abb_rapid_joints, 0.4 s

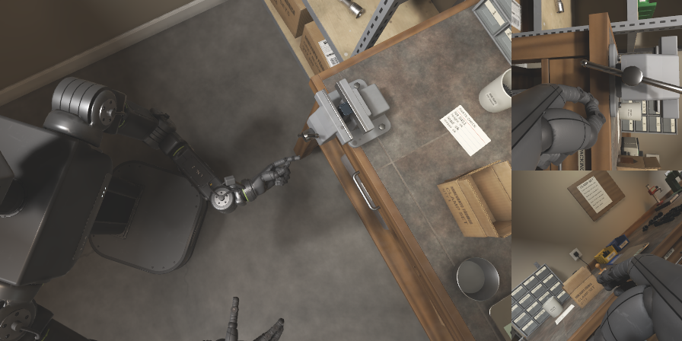R joints 21 28 -12 120 63 -42 65, 530 -82 182, 13 99 -8, 99 -12 10, 81, tips 13 -10 103, 18 89 104, 3 90 105, -11 90 102, -24 88 86. L joints 3 13 -28 102 -79 -69 -146, 528 245 12, 88 14 46, -10 -88 46, 0, tips 28 -66 80, 24 -92 102, 4 -33 54, -8 -32 50, -19 -32 46. Torso joints 655. Camera 478 67 936, -5 17 -98, 95 30 0
T_ROB_R: MoveAbsJ [20.7,27.6,-11.7,119.9,63.3,-42.3,64.7], vmax, fine, tool0;
T_ROB_R: g_MoveTo 80.6;
T_ROB_R: Set_thumb [12.5,-10.3,103.3];
T_ROB_R: Set_index [17.8,89.0,104.3];
T_ROB_R: Set_middle [3.3,89.6,105.3];
T_ROB_R: Set_ring [-10.6,89.9,102.2];
T_ROB_R: Set_little [-23.6,87.9,85.8];
T_ROB_L: MoveAbsJ [3.0,13.3,-27.5,101.9,-79.2,-69.4,-146.1], vmax, fine, tool0;
T_ROB_L: g_MoveTo 0.0;
T_ROB_L: Set_thumb [27.8,-65.9,79.7];
T_ROB_L: Set_index [24.2,-92.1,102.1];
T_ROB_L: Set_middle [4.3,-33.4,54.0];
T_ROB_L: Set_ring [-8.5,-31.7,49.6];
T_ROB_L: Set_little [-18.5,-31.9,46.1];
Set_torso [655.0];

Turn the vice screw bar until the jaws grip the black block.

T_ROB_R: MoveAbsJ [20.7,27.7,-11.7,120.1,63.3,-42.3,64.8], vmax, fine, tool0;
T_ROB_L: MoveAbsJ [2.1,18.4,-21.9,100.5,-75.1,-64.0,-142.7], vmax, fine, tool0;
T_ROB_L: Set_thumb [27.8,-65.8,79.8];
T_ROB_L: Set_index [24.1,-92.4,102.2];
T_ROB_L: Set_middle [4.3,-33.4,53.9];
T_ROB_L: Set_ring [-8.3,-31.0,49.9];
T_ROB_L: Set_little [-18.3,-31.9,46.0];
